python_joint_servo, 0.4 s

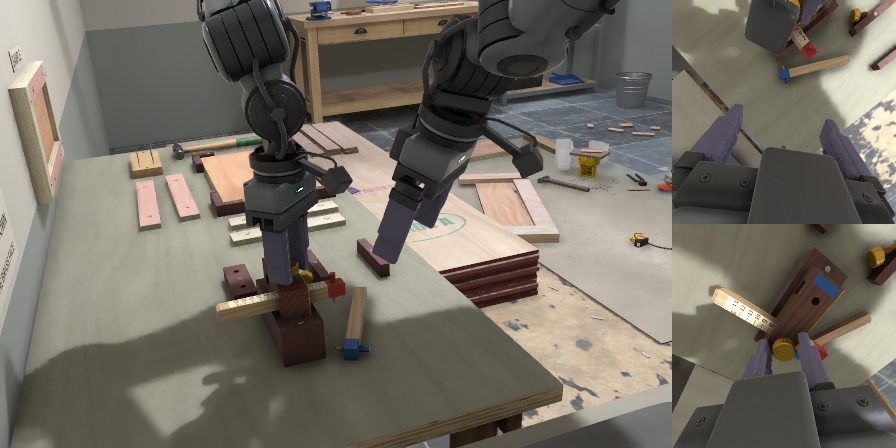R joints 62 -12 -122 69 -58 -17 -142, 308 91 118, 0 0 -100, -69 -73 0, 34. L joints 25 70 -99 130 -1 -45 49, 189 201 190, 25 -27 -93, -73 -68 0, 94. Torso joints 700. Base. Camera 445 822 482, -25 -89 -38, -96 29 -6
right.servo_j([1.088, -0.213, -2.123, 1.210, -1.006, -0.297, -2.486])
right.gripper.move(0.034)
left.servo_j([0.428, 1.217, -1.725, 2.273, -0.014, -0.782, 0.853])
left.gripper.move(0.094)
torso.move(0.700)
base.move(0.000, 0.000, 0.000)

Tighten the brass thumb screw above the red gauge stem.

right.gripper.move(0.000)
